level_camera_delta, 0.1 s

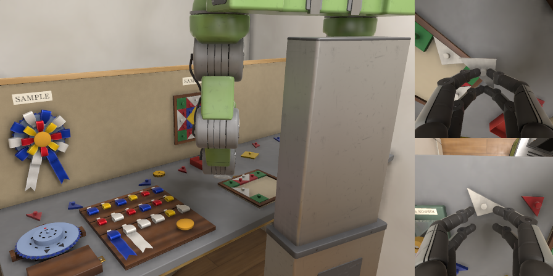R 466 545 1332, 0 100 0, -76 0 -65, 32, tips 18 -24 146, 18 24 146, -18 24 147, -18 -24 147. L 57 514 1188, -1 100 -1, -98 -1 21, 8, tips 18 11 146, 18 -13 145, -18 -5 147, -18 6 146. Base. Camera 1452, 0 31 95, 100 0 0

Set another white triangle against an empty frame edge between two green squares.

R500500500500500500501t500500500i500500500m500500499r500500499 L559502519500497499492t500490496i500515494m500517491r500483491 B500500500
